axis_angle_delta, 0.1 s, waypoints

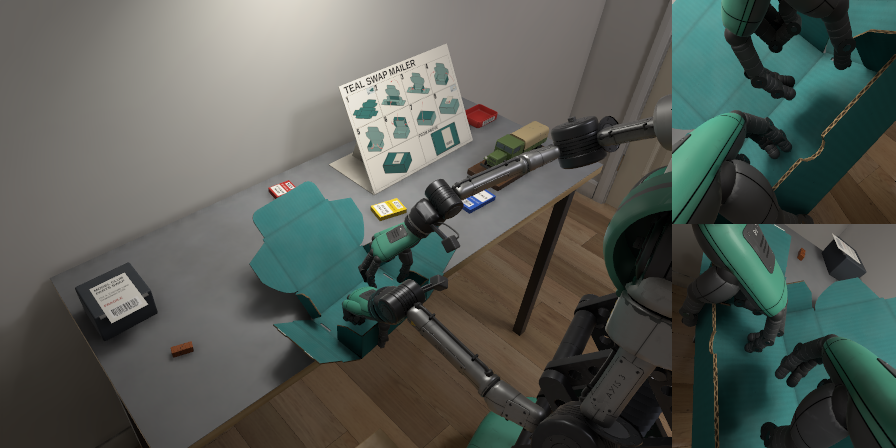R 477 110 54, 2 1 -100, 67 74 2, 46, tips 15 17 125, 24 79 125, 6 78 125, -10 41 62, -22 39 56. L 452 213 16, 2 0 -100, -92 40 -2, 66, tips 15 -2 124, 24 -83 125, 6 -84 125, -9 -40 65, -22 -39 58. Base. Camera 85 839 919, 44 -61 -65, -81 -59 0

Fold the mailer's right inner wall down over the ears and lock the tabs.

right position: 0.0 0.0 4.0; rotation: 0.28 -0.16 -0.95 6.3; gripper: 5.3; thumb: 0.0 -0.7 0.0; index: 0.0 0.4 0.0; middle: 0.0 0.5 0.0; ring: 0.1 0.0 0.0; little: 0.0 0.0 0.1
left position: -0.2 0.2 -1.6; rotation: 0.42 0.91 -0.03 2.4; gripper: 6.8; thumb: 0.0 -0.2 0.0; index: 0.0 -0.6 0.0; middle: 0.0 -0.2 0.0; ring: 0.0 0.0 0.0; little: 0.0 0.0 0.0
base: 0.0 0.0 0.0
